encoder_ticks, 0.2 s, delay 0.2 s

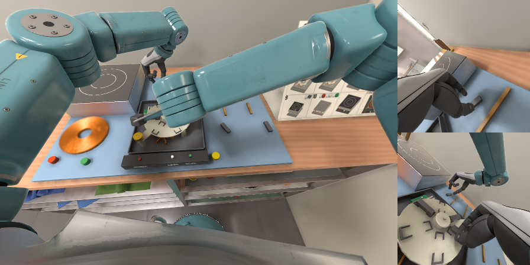R joints 117 -1 -101 111 54 -84 107, 454 100 84, 20 4 -98, 96 20 20, 2, tips 15 34 124, 16 58 126, 7 45 63. L joints 109 12 -110 50 78 -102 122, 645 249 54, -1 0 -100, -2 -100 0, 12, tips 15 -28 125, 15 -66 125, 6 -43 74. Torso joints 239. Base. Camera 168 9 392, 57 7 -82, 13 -99 0
3385,2037,894,3309,2658,1092,3263,2,15,34,124,16,58,126,7,45,63,3291,2188,792,2612,2933,883,3437,12,15,-28,125,15,-66,125,6,-43,74,239,0,0,2048

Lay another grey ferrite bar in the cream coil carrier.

3384,2033,891,3310,2652,1086,3272,0,16,46,121,18,45,122,7,45,63,3283,2188,792,2614,2927,892,3446,12,15,-28,125,15,-66,125,6,-44,74,239,0,0,2048
